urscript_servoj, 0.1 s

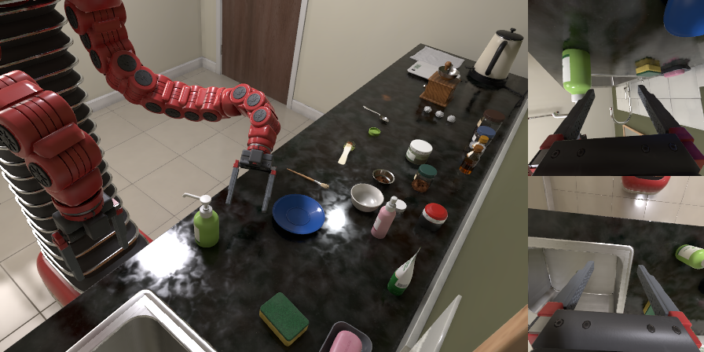R joints 44 36 -24 5 15 -40 10, 674 -231 195, 0 0 -100, 0 100 0, 80. L joints -5 17 21 14 88 -31 -67, 731 117 106, 41 -78 -47, 88 47 0, 80. Torso joints 704. Camera 1111 -379 774, -42 61 -67, 78 62 8
servoj([0.7723, 0.6241, -0.4171, 0.0808, 0.2552, -0.6945, 0.1665]) # right
rq_move(0) # right
servoj([-0.0847, 0.2994, 0.3648, 0.2404, 1.5293, -0.5419, -1.1643]) # left
rq_move(0) # left
set_torso([0.704])

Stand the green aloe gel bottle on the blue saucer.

servoj([0.7738, 0.6237, -0.4180, 0.0815, 0.2551, -0.6951, 0.1673]) # right
servoj([-0.0552, 0.2724, 0.3580, 0.2703, 1.5876, -0.5395, -1.1340]) # left
